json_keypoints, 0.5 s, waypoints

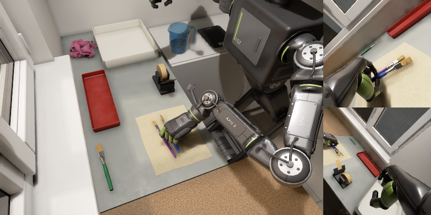R 324 -301 304, 9 3 -100, 94 33 9, 20, tips 17 22 106, 17 72 108, 6 43 74, -10 40 66, -22 39 59. L 444 136 16, 17 0 -98, -98 -5 -17, 1, tips 18 -34 106, 19 -56 108, 6 -45 63, -11 -43 56, -22 -42 51. Base. Camera 638 548 743, -23 -60 -77, -94 35 1
{"right": {"points": [313.4, -304.3, 423.3, 305.2, -308.0, 302.0, 342.8, -294.6, 305.6], "thumb": [16.6, 22.3, 106.4], "index": [16.9, 71.6, 107.7], "middle": [6.1, 43.3, 73.9], "ring": [-10.2, 40.3, 65.9], "little": [-21.7, 39.2, 59.5]}, "left": {"points": [423.0, 136.8, 133.9, 433.3, 135.9, 13.9, 454.1, 137.0, 17.5], "thumb": [17.5, -34.3, 106.0], "index": [19.1, -56.3, 107.8], "middle": [6.5, -44.6, 62.8], "ring": [-10.5, -43.3, 55.7], "little": [-22.0, -41.9, 50.9]}, "base": [0.0, 0.0, 0.000]}

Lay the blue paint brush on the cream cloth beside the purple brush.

{"right": {"points": [314.7, -305.1, 422.5, 305.8, -308.5, 301.3, 343.5, -295.5, 304.7], "thumb": [16.7, 22.1, 106.5], "index": [16.3, 71.1, 108.1], "middle": [6.1, 43.3, 74.0], "ring": [-10.2, 40.3, 66.0], "little": [-21.5, 39.2, 59.5]}, "left": {"points": [423.1, 136.5, 121.9, 433.8, 135.9, 2.0, 453.5, 137.0, 5.4], "thumb": [17.9, -37.9, 104.4], "index": [19.8, -51.0, 105.2], "middle": [6.5, -44.4, 62.9], "ring": [-10.8, -43.7, 55.4], "little": [-21.5, -41.8, 50.9]}, "base": [-0.2, 0.2, 0.000]}
